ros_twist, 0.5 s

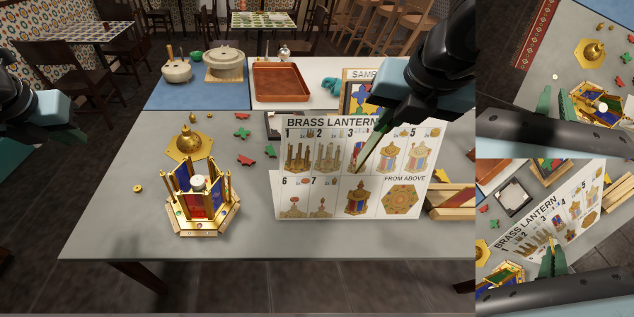R 464 -268 332, 36 -17 -91, -44 -90 0, 3. L 479 335 286, 42 7 -90, 19 -98 1, 16. Base. Head 0 47. Camera 173 0 555, 68 0 -73, 0 -100 0

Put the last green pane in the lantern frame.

right_twist: {linear: {x: -0.002, y: 0.286, z: 0.001}, angular: {x: 0.00, y: 0.01, z: 0.62}}
right_gripper: {position: 0.000}
left_twist: {linear: {x: 0.000, y: 0.000, z: 0.000}, angular: {x: 0.00, y: 0.00, z: 0.00}}
left_gripper: {position: 0.016}
cmd_vel: {linear: {x: 0.000, y: 0.000}, angular: {z: 0.000}}
head: {pan: 0.00, tilt: 0.00}
